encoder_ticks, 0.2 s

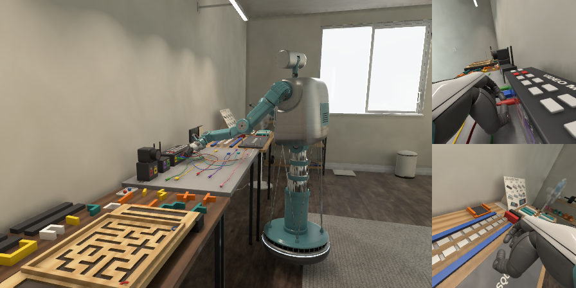R joints 32 24 -24 116 2 -98 82, 540 -236 188, 33 27 -90, 64 -77 0, 9, tips 18 30 106, 18 64 108, 6 43 74. L joints 41 15 -2 42 -52 -74 135, 549 556 34, 41 49 -77, 48 -83 -28, 0, tips 14 -36 106, 19 -56 108, 7 -45 62. Torso joints 349. Base. Camera -669 1859 436, 59 -79 -18, -80 -59 0
2414,2317,1780,3363,2073,928,2983,9,18,30,106,18,64,108,6,43,74,2514,2218,2026,2526,1456,1207,3581,0,14,-36,106,19,-56,108,7,-45,62,349,0,0,2048

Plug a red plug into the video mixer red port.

2416,2316,1779,3359,2072,930,2983,9,18,30,106,18,64,108,6,43,74,2531,2220,2025,2505,1454,1219,3588,0,22,-62,87,26,-31,87,7,-45,62,349,0,0,2048
